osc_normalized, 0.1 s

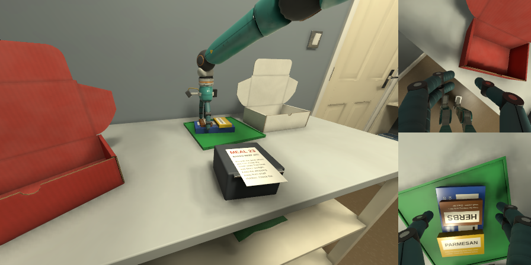R 543 -489 870, 0 -1 -100, 78 -63 1, 116, tips 0 -67 145, 12 66 147, -12 66 147. L 440 144 965, 40 -19 -90, 13 -96 26, 36, tips 0 27 145, 12 -26 146, -12 -26 146. Base. Head -46 25. Camera 172 -66 1070, 63 -65 -42, -72 -70 0

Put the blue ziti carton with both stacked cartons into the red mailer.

[-0.006, 0.003, -0.001, 0.000, 0.000, 0.000, -0.86, 0.000, 0.000, 0.000, 0.000, 0.000, 0.000, 0.000, 0.000, 0.000, 0.000, 0.000, 0.000, 0.000, 0.000, 0.000, 0.42, 0.000, 0.000, 0.000, 0.000, 0.000, 0.000, 0.000, 0.000, 0.000, 0.000, 0.000, 0.000, 0.000, 0.000]
